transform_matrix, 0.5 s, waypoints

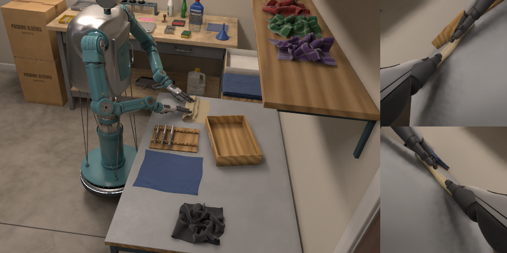R 444 -76 769, 32 13 -94, 87 35 34, 30, tips 56 104 75, 27 144 97, 4 154 102. L 444 100 768, 32 -13 -94, -87 35 -35, 29, tips 55 -104 74, 26 -143 97, 4 -153 103. Base. Camera 683 -1730 1960, -7 80 -59, 99 13 6
right matrix: -0.376 0.870 0.319 0.444 0.927 0.353 0.130 -0.076 0.001 0.345 -0.939 0.769; gripper: 0.030; thumb: 0.056 0.104 0.075; index: 0.027 0.144 0.097; middle: 0.004 0.154 0.102
left matrix: -0.373 -0.870 0.323 0.444 -0.928 0.351 -0.126 0.100 -0.003 -0.346 -0.938 0.768; gripper: 0.029; thumb: 0.055 -0.104 0.074; index: 0.026 -0.143 0.097; middle: 0.004 -0.153 0.103
base: 0.000 0.000 0.000

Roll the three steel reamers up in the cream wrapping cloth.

right matrix: -0.374 0.874 0.311 0.457 0.928 0.353 0.124 -0.076 -0.002 0.334 -0.942 0.769; gripper: 0.029; thumb: 0.056 0.104 0.074; index: 0.027 0.144 0.096; middle: 0.004 0.154 0.100
left matrix: -0.367 -0.878 0.309 0.458 -0.930 0.345 -0.124 0.100 0.003 -0.333 -0.943 0.769; thumb: 0.055 -0.104 0.075; index: 0.026 -0.141 0.098; middle: 0.004 -0.154 0.102
base: 0.000 -0.001 0.000
